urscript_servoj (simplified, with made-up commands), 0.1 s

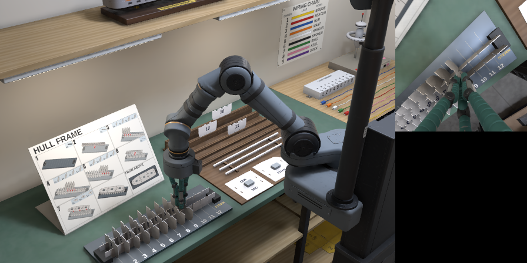R joints -64 16 38 107 -12 41 -141, 372 409 64, 0 -2 -100, 0 -100 2, 5. Torso joints 809. Base. Camera -621 1197 1125, 64 -56 -53, -65 -76 1
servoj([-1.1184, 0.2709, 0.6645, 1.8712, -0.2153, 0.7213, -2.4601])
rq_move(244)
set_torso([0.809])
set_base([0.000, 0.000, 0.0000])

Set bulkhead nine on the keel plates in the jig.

servoj([-1.1183, 0.2708, 0.6667, 1.8716, -0.2146, 0.7183, -2.4592])
rq_move(220)
